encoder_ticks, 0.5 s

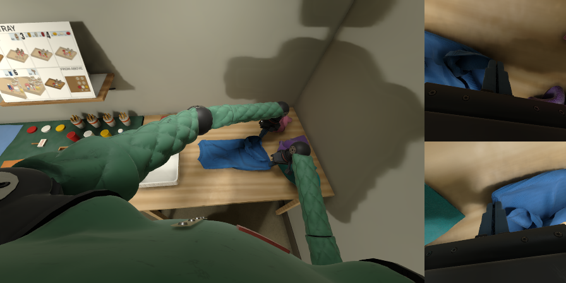R joints -1 18 -10 106 36 -93 0, 600 -219 828, 4 34 -94, -29 91 31, 2. L joints 57 -4 -84 48 60 -92 -112, 790 -152 830, -21 24 -95, 21 -94 -28, 2. Torso joints 932. Base. Camera 133 11 1678, 53 13 -84, 23 -97 0
2038,2247,1934,3256,2456,985,2053,2,2692,2002,1097,2590,2734,999,772,2,932,0,0,2048

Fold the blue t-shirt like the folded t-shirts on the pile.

2035,2244,1938,3220,2466,1014,2026,1,2682,1969,1087,2518,2724,1020,745,0,932,0,0,2048
